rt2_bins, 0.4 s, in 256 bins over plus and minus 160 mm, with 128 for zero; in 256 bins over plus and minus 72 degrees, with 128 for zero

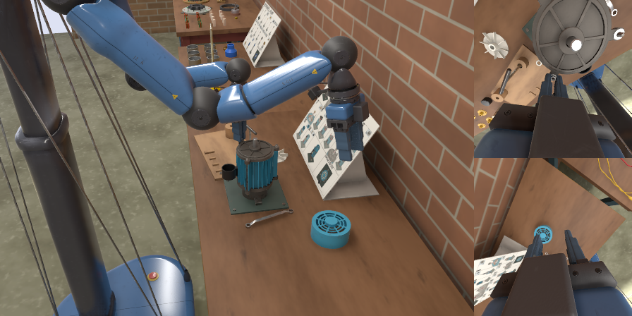R 652 -334 366, 17 -19 -97, -74 -67 0, 46. L 448 68 193, 0 0 -100, -74 -67 0, 9. Base. Camera 284 -1138 906, 11 83 -55, 99 -14 -2

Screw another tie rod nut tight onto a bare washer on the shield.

0 128 128 128 128 128 128 129 128 128 128 128 128 128 189 128 128 128
